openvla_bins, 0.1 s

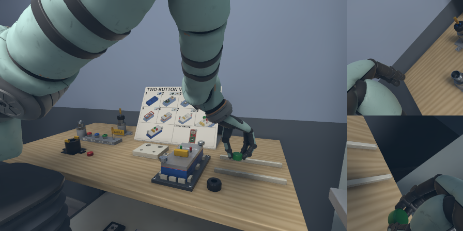R 164 100 481, 4 98 21, 100 -4 3, 18, tips 13 24 104, 19 54 105, 5 54 105. L -636 -175 885, 3 98 21, -41 20 -89, 81, tips 13 10 103, 18 -89 104, 3 -90 105. Base. Camera 321, -3 -98 -21

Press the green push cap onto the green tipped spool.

116 125 142 127 116 126 8 128 128 128 128 128 128 128 128 128 128 128 128 128 128 128 255 128 128 128 128 128 128 128 128 128 128 128 128
